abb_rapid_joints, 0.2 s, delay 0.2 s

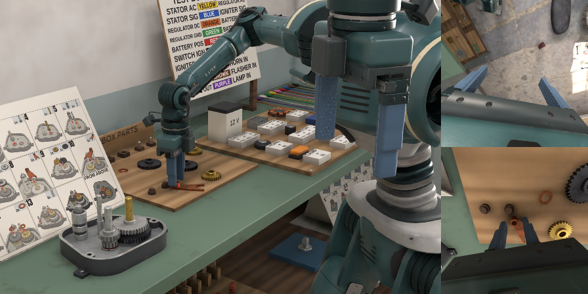R joints 76 89 -105 114 -103 64 70, 320 -430 38, 0 0 -100, -67 -75 -1, 32. L joints 0 124 13 94 125 -99 11, 363 447 417, 0 0 -100, 0 100 0, 110. Torso joints 457. Base. Camera 696 994 635, -31 -89 -33, -95 33 0
T_ROB_R: MoveAbsJ [76.4,89.0,-105.2,113.8,-102.6,63.7,69.5], vmax, fine, tool0;
T_ROB_R: g_MoveTo 32.3;
T_ROB_L: MoveAbsJ [-0.2,123.6,13.4,93.7,124.8,-98.9,10.6], vmax, fine, tool0;
T_ROB_L: g_MoveTo 110.0;
Set_torso [457.2];
Set_base [0.0,0.0,0.0];

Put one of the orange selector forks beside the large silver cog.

T_ROB_R: MoveAbsJ [75.5,88.2,-105.8,113.0,-103.2,62.2,69.9], vmax, fine, tool0;
